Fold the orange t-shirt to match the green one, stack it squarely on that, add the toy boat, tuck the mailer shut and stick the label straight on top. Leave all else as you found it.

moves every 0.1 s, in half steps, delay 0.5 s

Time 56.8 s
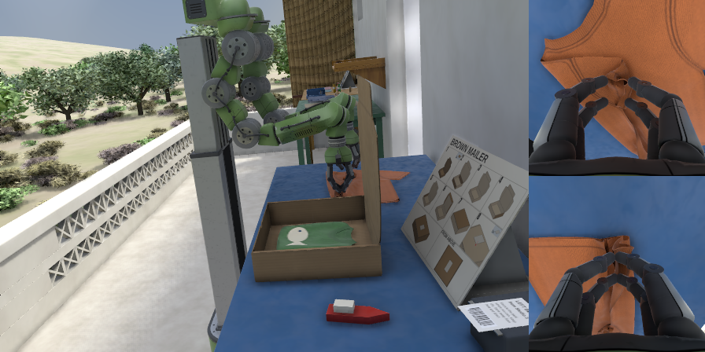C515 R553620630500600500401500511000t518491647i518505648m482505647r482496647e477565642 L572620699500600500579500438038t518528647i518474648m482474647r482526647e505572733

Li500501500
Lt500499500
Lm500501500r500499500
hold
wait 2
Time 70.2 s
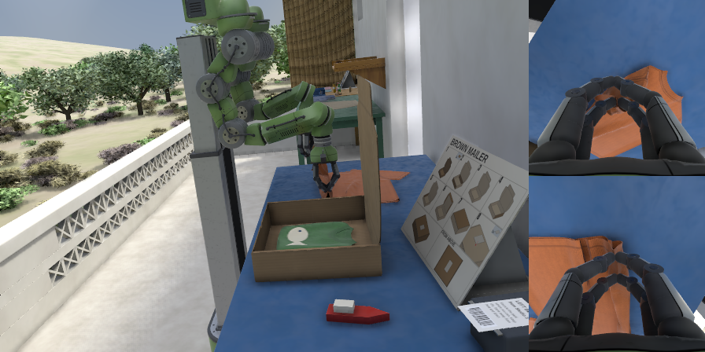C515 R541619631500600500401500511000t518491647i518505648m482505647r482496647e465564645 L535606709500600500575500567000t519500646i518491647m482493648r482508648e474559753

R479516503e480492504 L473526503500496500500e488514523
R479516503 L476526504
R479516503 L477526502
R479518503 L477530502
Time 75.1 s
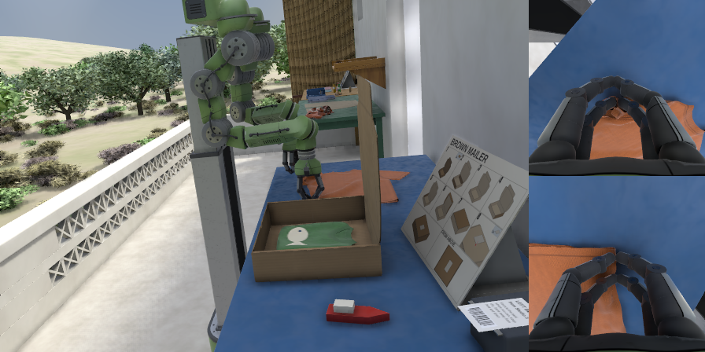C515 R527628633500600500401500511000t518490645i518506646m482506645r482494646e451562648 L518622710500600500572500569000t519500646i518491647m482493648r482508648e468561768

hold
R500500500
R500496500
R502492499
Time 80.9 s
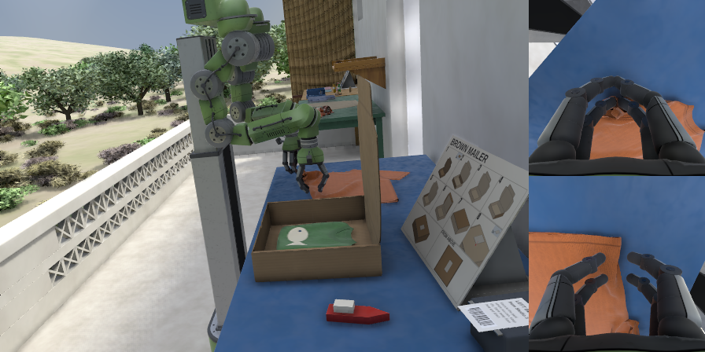C515 R530619635500600499401500510034t518474647i518525647m482525647r482476647e454562646 L518622710500600500572500569000t519500646i518491647m482493648r482508648e468561768

R515508528500494500500
R515508528
R515508528502496499500
R514508527500494500500
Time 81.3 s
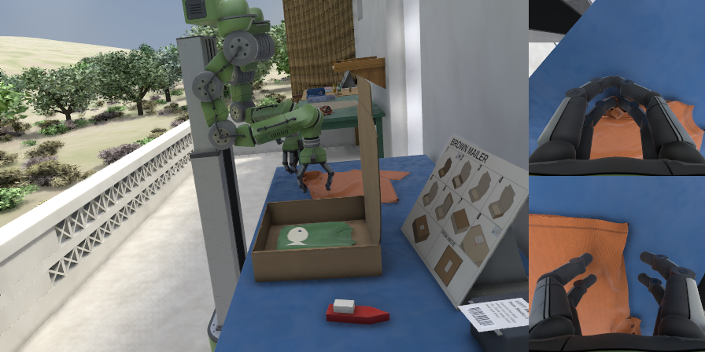C515 R533620641500600500400500506068t518458647i518542647m482542647r482458647e456564642 L518622710500600500572500569000t519500646i518491647m482493648r482508648e468561768

R514508527500494500500
R514508527502496499500
R511512524503496501500
R509514520
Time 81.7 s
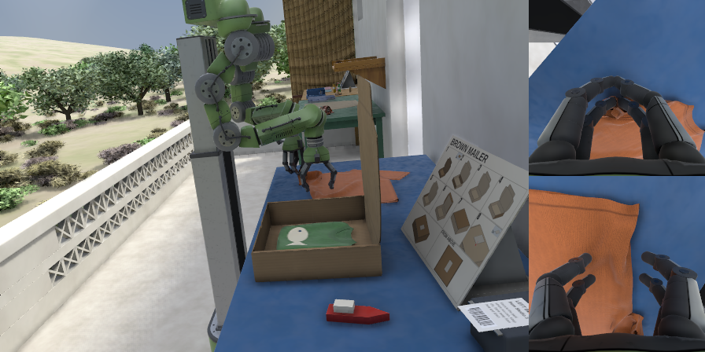C515 R536621647500600499400500503070t518457647i518543647m482543647r482457647e460565640 L518622710500600500572500569000t519500646i518491647m482493648r482508648e468561768

R506522513500498500500
R502528504
R500526500
R500520500
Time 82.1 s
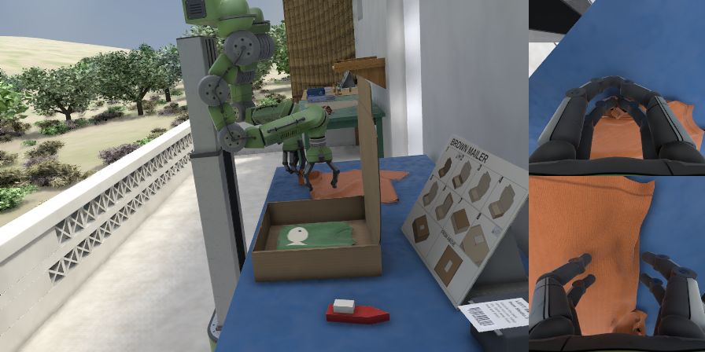C515 R539623653500600500400500499070t518457647i518543647m482543647r482457647e464566639 L518622710500600500572500569000t519500646i518491647m482493648r482508648e468561768

R499512498
R499506498
hold
hold
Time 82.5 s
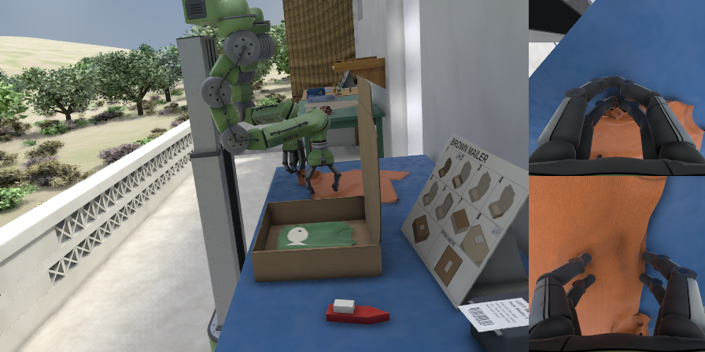C515 R540627655500600500400500498070t518457647i518543647m482543647r482457647e466568638 L519622710500600500572500569000t519500646i518491647m482493648r482508648e468561768

hold
hold
hold
R502502499
hold
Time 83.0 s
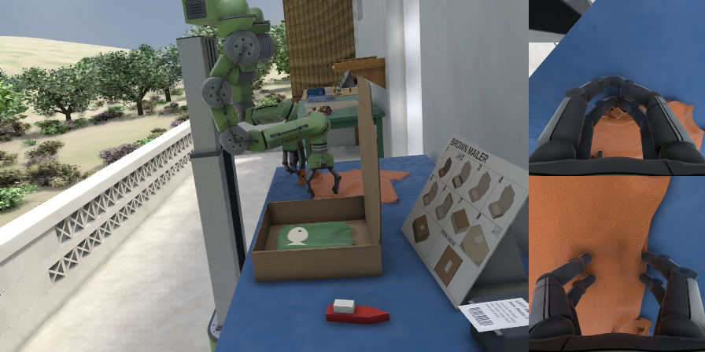C515 R540629655500600500400500498070t518457647i518543647m482543647r482457647e465568638 L518622710500600500572500569000t519500646i518491647m482493648r482508648e468561768

hold
hold
R500506500
R500508500
hold
R500504500
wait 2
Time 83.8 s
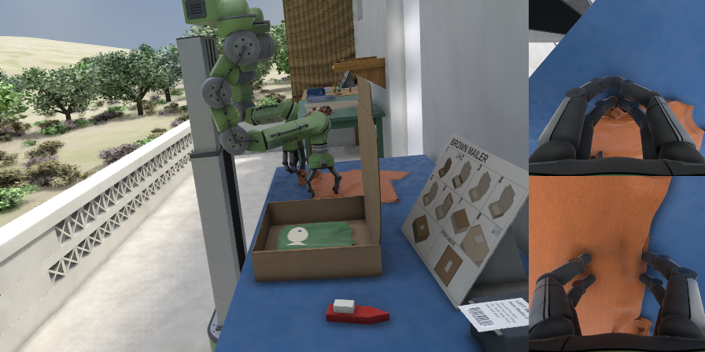C515 R541629655500600500400500498070t518457647i518543647m482543647r482457647e466568638 L518622710500600500572500569000t519500646i518491647m482493648r482508648e468561768

hold
hold
hold
Rm500499500
hold
Rr500499500
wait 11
Rr500499499
hold
hold
Rr500499500
Rm500500499
R498504501t500494500i500506500m500506500r500494501
R496504500t500488500i500512500m500514500r500489501
R493504499t500485499i500516499m500519499r500484500
R493504499i500514499m500514499r500485499
R494504501t500495500i500506500m500505500r500488499
R494502501t500499500i500501500m500499500
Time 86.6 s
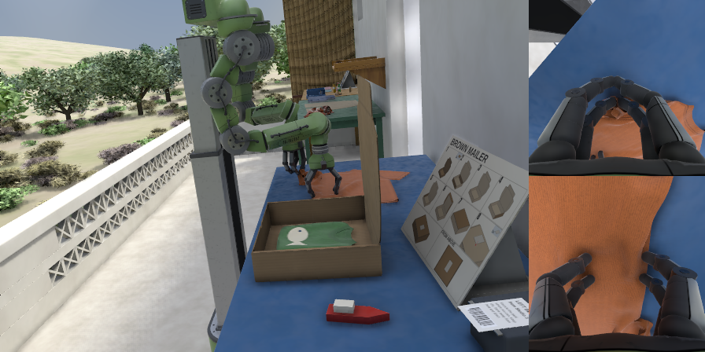C515 R541630655500600500400500498070t518457647i518543647m482543646r482456646e466568638 L518622710500600500572500569000t519500646i518491647m482493648r482508648e468561768

R493502499i500498500
R493502499t500501500m500498500r500500501
R493502499r500504500
R494502501r500505500
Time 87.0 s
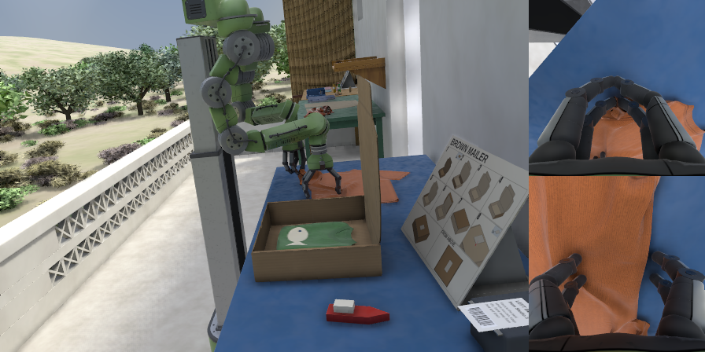C515 R539630655500600500400500498101t518442646i518559646m482561646r482441646e465568638 L518622710500600500572500569000t519500646i518491647m482493648r482508648e468561768

R494504501t500503501i500494501m500493501r500506501
Rt500508501i500488501m500486501r500510502
R497502499t500510501i500485501m500484501r500513502
Rt500506500i500491500m500491500r500509501
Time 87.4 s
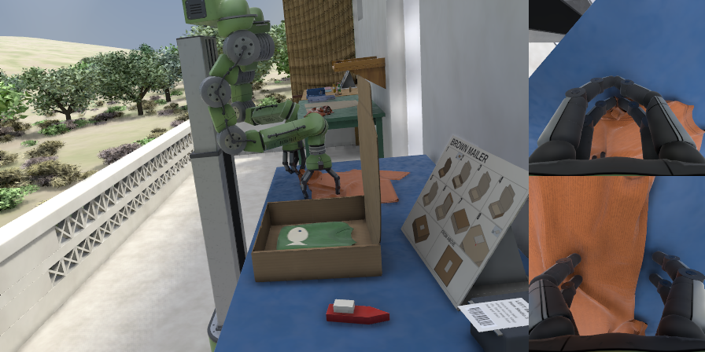C515 R538630655500600500400500498101t518442646i518558646m482559646r482436646e463568638 L518622710500600500572500569000t519500646i518491647m482493648r482508648e468561768

Rt500503500i500497500m500497500r500505500
hold
Rt500502500
hold
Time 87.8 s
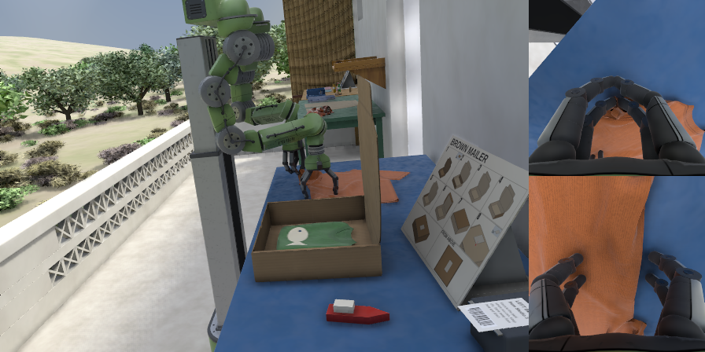C515 R537630655500600500400500498088t518446647i518550647m482550647r482443647e462568637 L518622710500600500572500569000t519500646i518491647m482493648r482508648e468561768

R500504500i500501499
Rt500502499i500500499r500502499
R500502500
R500486500
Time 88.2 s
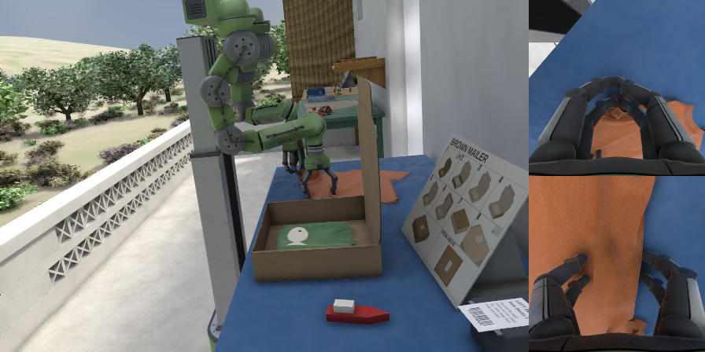C515 R537630655500600500400500498078t518451647i518545647m482544647r482448647e462568637 L518622710500600500572500569000t519500646i518491647m482493648r482508648e468561768

R500468500t500501500i500499500m500499499r500502500
R500472500t500498500i500504500m500504499r500502500
Rt500492500i500509500m500510500r500496500
Rt500488500i500513500m500514500r500491500
Rr500492500
Rt500500501i500499500m500499500r500502500
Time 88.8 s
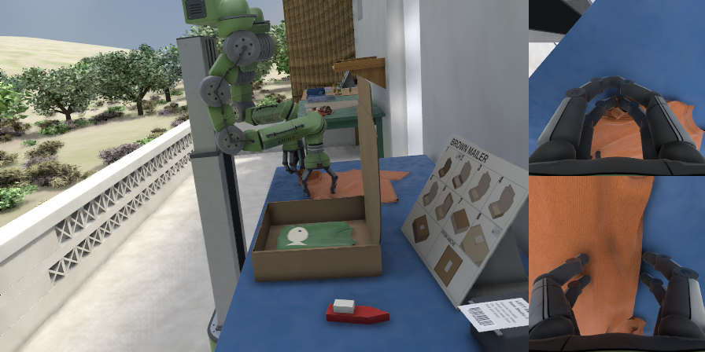C515 R537628655500600500400500498075t518454646i518545646m482544647r482450646e462567637 L519622710500600500572500569000t519500646i518491647m482493648r482508648e468561768

R499502498t500514500i500490500m500490500r500511500
R498500495t500518500i500488500m500488500r500512500
R498498490500502500500t500511499i500488500m500488500r500512500
R496498486t500503500i500488500m500488500r500512500
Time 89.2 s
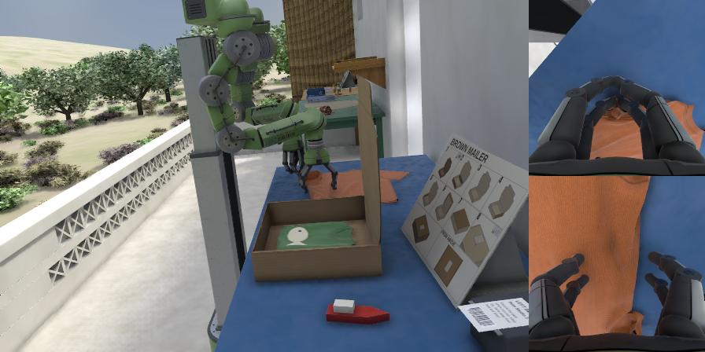C515 R537625655500600500400500498094t518445646i518554647m482554647r482445647e462567637 L518622710500600500572500569000t519500646i518491647m482493648r482508648e468561768

R496498482500502500500t500501500i500488500m500488500r500512500
R496498482500502500500t500503500i500488500m500488500r500512500
R497498484500504500500t500507500i500488500m500488500r500512500
R495498485t500512500i500488500m500488500r500512500
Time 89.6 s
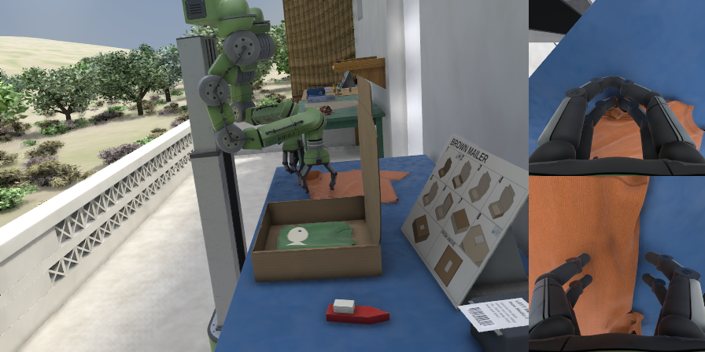C515 R537625654500600500400500498073t518458647i518546647m482546647r482454647e462567637 L518622710500600500572500569000t519500646i518491647m482493648r482508648e468561768

R496498482t500512500i500488500m500488500r500512500
R496498482500502500500t500512500i500495500m500495500r500505500
R496498482500504500500t500509500i500498500m500498500r500502500
R495498485t500508498i500487496m500487496r500513496
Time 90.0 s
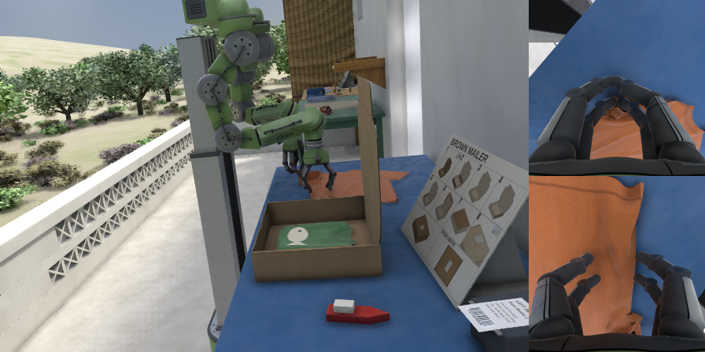C515 R536624651500600500400500500056t518461647i518532647m482532647r482468647e460566638 L518622710500600500572500569000t519500646i518491647m482493648r482508648e468561768

R497498484498502501500t500502500i500498500m500498500r500502500
R497498484498504501500t500505499i500494498m500494498r500506498
R496502482t500513496i500485494m500485494r500515494
R495504483500504500500t500501501i500503501m500503501r500497501
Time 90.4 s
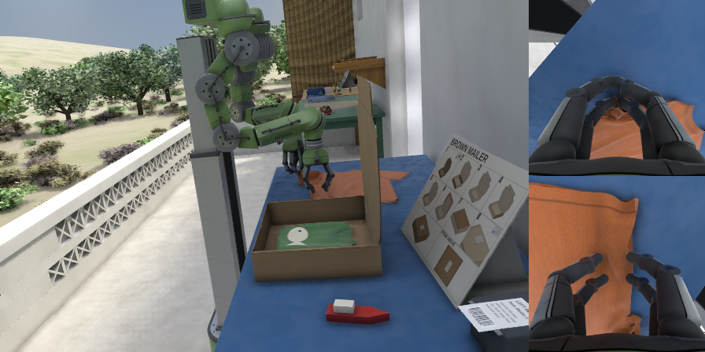C515 R535623647500600501400500502030t518475647i518521647m482521647r482479647e459565640 L518622710500600500572500569000t519500646i518491647m482493648r482508648e468561768

R495506483
R497506484499502498500
R497506484499504498500
R497506484500504500500t500499500
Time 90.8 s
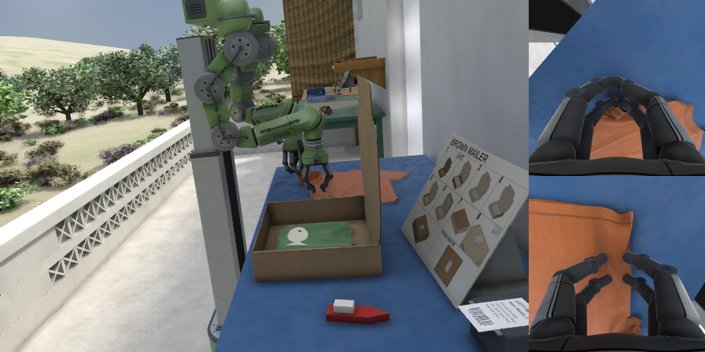C515 R534622643500600500400500504017t518482646i518515645m482515645r482485645e458565641 L518622710500600500572500569000t519500646i518491647m482493648r482508648e468561768

R495506483
R496506482500504500500
R496506482
R497506484498504501500
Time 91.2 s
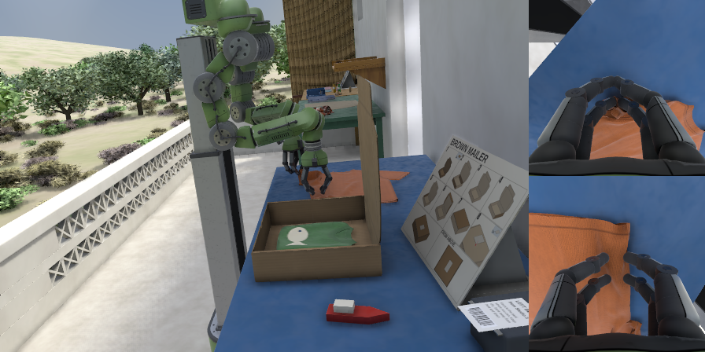C515 R533623640500600500400500506020t518482647i518518646m482518646r482482646e457565643 L518622710500600500572500569000t519500646i518491647m482493648r482508648e468561768

R496506486
R497506488500502500500
hold
R499502498
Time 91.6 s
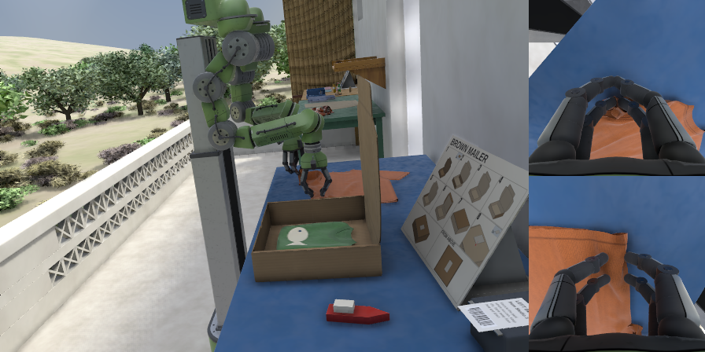C515 R532624636500600500400500509022t518481647i518519646m482519646r482482646e456564644 L518622710500600500572500569000t519500646i518491647m482493648r482508648e468561768

hold
hold
hold
hold
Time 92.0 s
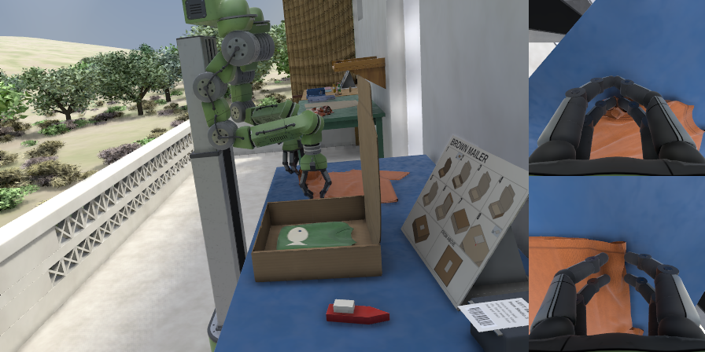C515 R532625633500600500401500511022t518481647i518519646m482519646r482482646e456564646 L518622710500600500572500569000t519500646i518491647m482493648r482508648e468561768

R500506500
R498510501
R497516503
R497518503
R497520503
R497520503
R496516502
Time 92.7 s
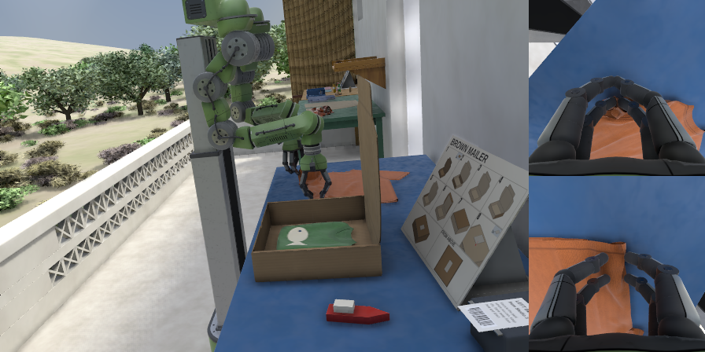C515 R532625633500600500401500511022t518481647i518519646m482519646r482482646e456565646 L518622710500600500572500569000t519500646i518491647m482493648r482508648e468561768

R496512502
hold
hold
R501506502t500502500i500498500m500498500r500501500
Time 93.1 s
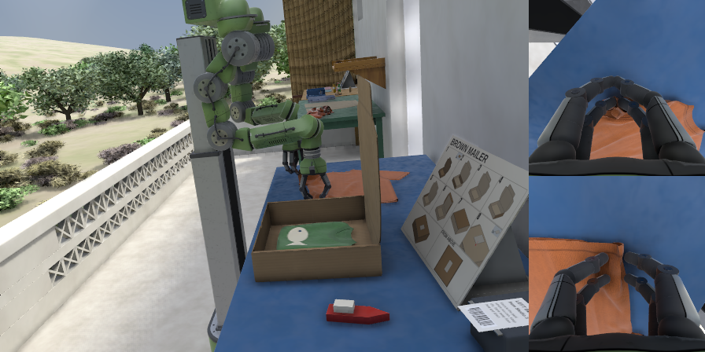C515 R531629634500600500401500511022t518481647i518519646m482519646r482482646e455565646 L518622710500600500572500569000t519500646i518491647m482493648r482508648e468561768

R504506500t500505500i500495500m500495500r500504500
R504506500t500505500
R504506500t500505500i500495500m500495500r500504501
R504506500t500505500i500495500m500495500r500504501
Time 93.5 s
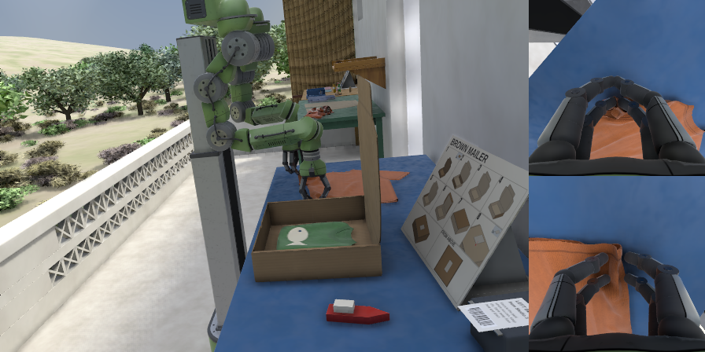C515 R531630634500600500401500511022t518481647i518519646m482519646r482482646e455565646 L518622710500600500572500569000t519500646i518491647m482493648r482508648e468561768

R504506500t500504500i500495500m500495500r500504500
R504506500t500504500i500495500m500495500r500504500
Rt500504500i500495500m500495500r500504500
Rt500504501i500495500m500494500r500504501
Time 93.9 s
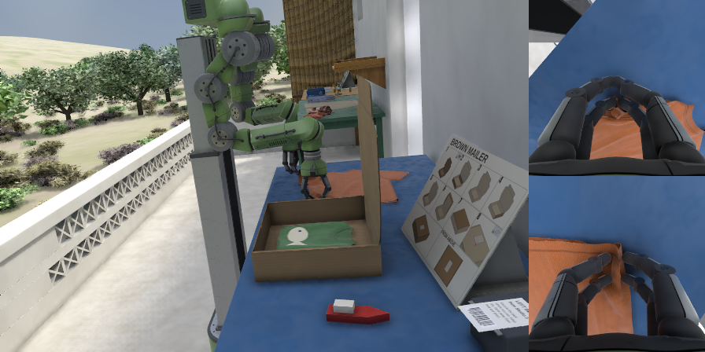C515 R532630634500600500401500511014t518485646i518515647m482515647r482485646e456566646 L518622710500600500572500569000t519500646i518491647m482493648r482508648e468561768

R500506500t500504500i500494499m500494499r500504500
Rt500506500i500493499m500493499r500505500
Rt500501499i500492499m500492499r500506499
Ri500497498m500497499r500507499
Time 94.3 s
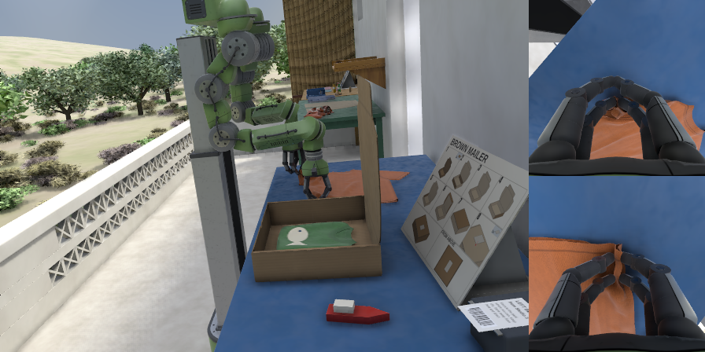C515 R533630634500600500401500511003t518491646i518510647m482510647r482490646e457566645 L518622710500600500572500569000t519500646i518491647m482493648r482508648e468561768

Rt500508497i500489495m500490495r500509496
Rt500519491i500475486m500475486r500524487
Rt500528484i500463475m500462474r500536475
Rt500530481i500458470m500458470r500540471
hold
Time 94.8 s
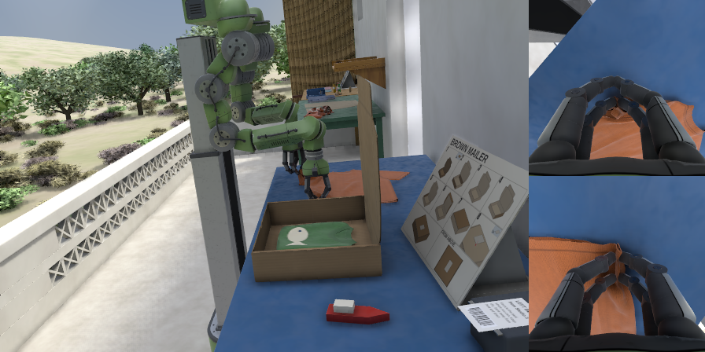C515 R533630634500600500401500511000t518493648i518509648m482508648r482492648e457566645 L518622710500600500572500569000t519500646i518491647m482493648r482508648e468561768

hold
R500502500
R500498500
R504490498
R506482499
R506478499
R504478500
R506482499
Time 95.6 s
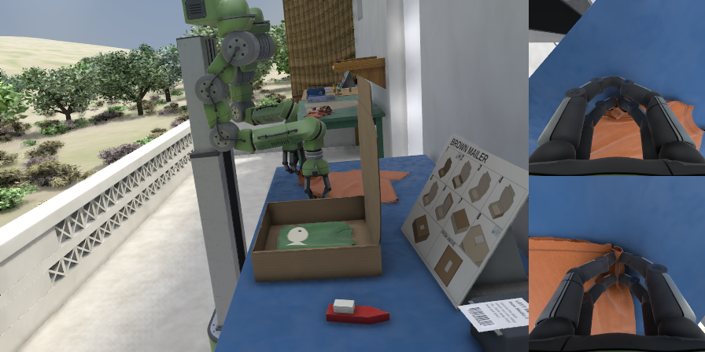C515 R533630634500600500401500511000t518493647i518508648m482508648r482493647e457566645 L518622710500600500572500569000t519500646i518491647m482493648r482508648e468561768

R504488498
R502494499
hold
hold
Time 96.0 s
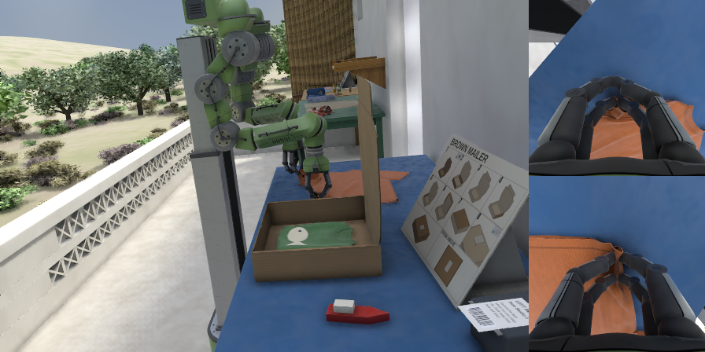C515 R534626634500600500401500511000t518493647i518508648m482508648r482493647e458566645 L518622710500600500572500569000t519500646i518491647m482493648r482508648e468561768

hold
hold
hold
hold
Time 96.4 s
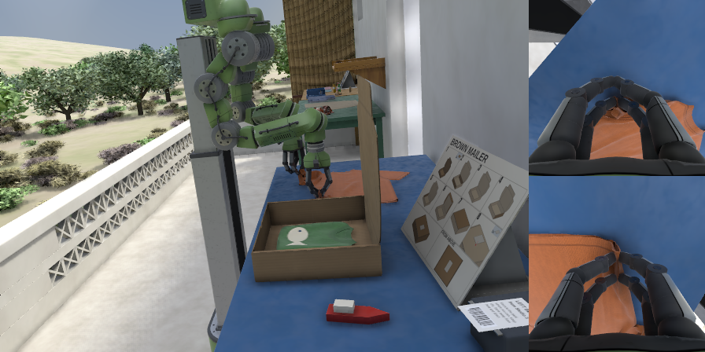C515 R535623634500600500401500511000t518493647i518508648m482508648r482493647e459565645 L518622710500600500572500569000t519500646i518491647m482493648r482508648e468561768

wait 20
R502500499 L506496499
R504498498 L513488499501498502500
R504496498 L519482498
R506496499 L524476500503496503500
R506496499 L528474499503496503500
R505494498 L528474499503496503500
R505494498 L528474499503496503500
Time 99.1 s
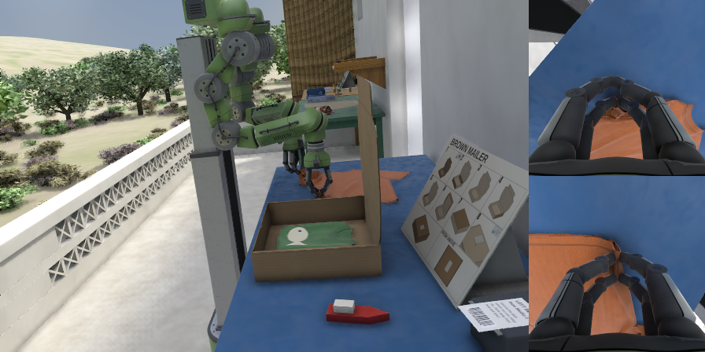C515 R535622634500600500401500511000t518493647i518508648m482508648r482493647e459565645 L519621710500600500572500569000t519500646i518491647m482493648r482508648e468561768

R506494499 L528472499503496503500
R506496499 L530476498503496503500
R507498497 L531480497504498505500
R507498497 L535480495504498505500
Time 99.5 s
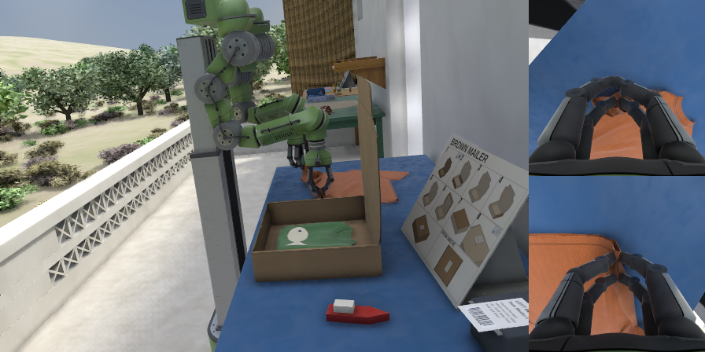C515 R536621634500600500401500511000t518493647i518508648m482508648r482493647e461565645 L524615710498600502570500571000t519500646i518491647m482493648r482508648e470561762

R508498499 L535480495504496505500
R509500500 L535482495507496506500
R511500500 L535484495507498506500
R510500498 L535482495504496505500
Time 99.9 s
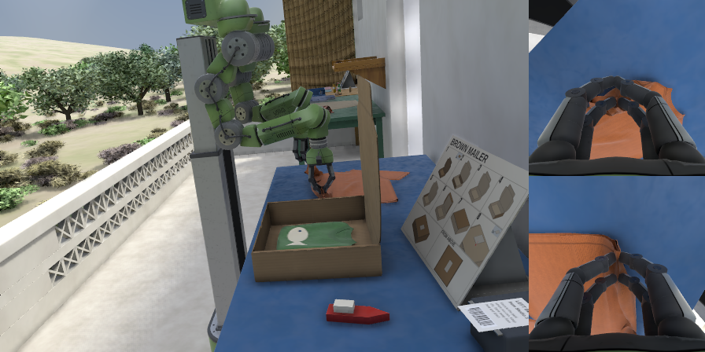C515 R538620633500600500401500511000t518493647i518508648m482508648r482493647e462565645 L530610710495600504568500573000t519500646i518491647m482493648r482508648e474561755

R510500498e506502499 L535482495504496505500e534470474
R508500499 L533488496504498505500
R508502499 L535496495505498506500
R506506499 L535506495507498506500
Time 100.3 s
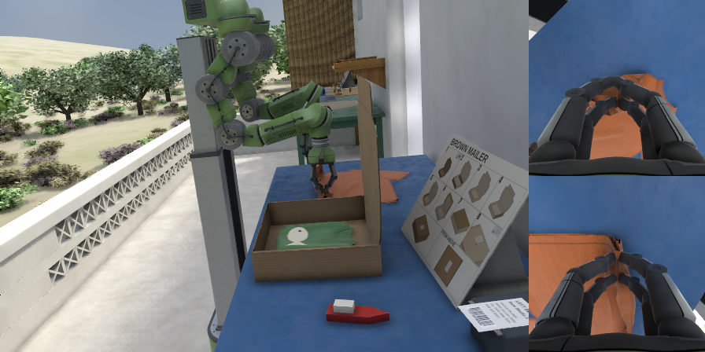C515 R540619633500600500401500511000t518493647i518508648m482508648r482493647e464565645 L538605709491599508567500575000t519500646i518491647m482493648r482508648e481559748

R508506499 L537514495507498506500
R508508499 L538518496505496506500
R508508499 L536518497505496506500
R506508499 L535518495505498506500
